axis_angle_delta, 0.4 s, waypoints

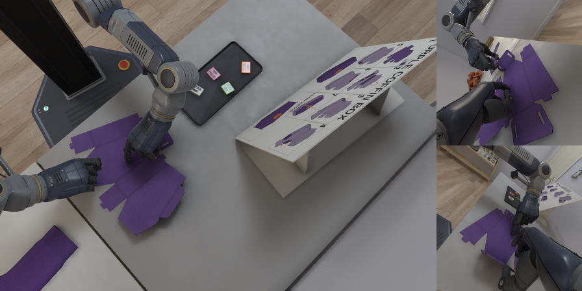R 454 -64 40, 1 7 -100, 4 100 7, 27, tips 16 18 106, 16 77 107, 6 43 74, -10 40 66, -21 39 60. L 473 105 8, 27 -9 -96, -7 99 -11, 0, tips 33 -78 95, 28 -108 122, 5 -40 64, -10 -38 59, -22 -37 55. Base. Camera 758 125 916, -22 14 -97, 54 84 0

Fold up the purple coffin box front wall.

right position: -2.3 -0.5 1.3; rotation: 0.00 0.00 -1.00 18.4; gripper: 2.8; thumb: 0.0 0.0 0.0; index: 0.0 0.0 0.0; middle: 0.0 0.0 -0.1; ring: 0.0 0.0 0.0; little: 0.0 0.0 0.0
left position: -0.1 0.5 -1.3; rotation: 0.99 0.11 0.06 3.5; thumb: 0.0 0.0 0.0; index: 0.0 2.1 0.4; middle: 0.0 0.0 0.1; ring: 0.0 0.0 0.0; little: 0.0 0.0 0.0
base: 0.0 0.0 0.0
